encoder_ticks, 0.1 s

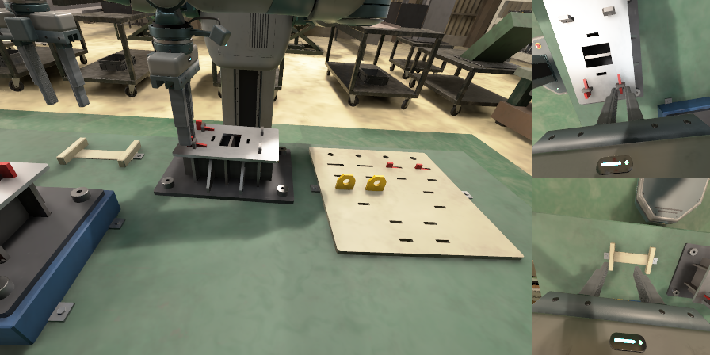R joints 108 66 -102 117 -81 91 -127, 508 -378 134, 0 0 -100, 4 100 0, 60. L joints 95 3 -92 84 95 -89 -12, 589 -98 99, 0 0 -100, 100 -4 0, 18. Torso joints 639. Camera 1072 50 358, -80 4 -60, 1 100 6
3279,2797,892,3382,1125,3084,606,60,3132,2084,1002,3004,3130,1038,1915,18,639

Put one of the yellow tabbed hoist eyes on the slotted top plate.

3279,2797,892,3382,1125,3084,605,60,3135,2085,1006,3001,3135,1033,1912,18,639
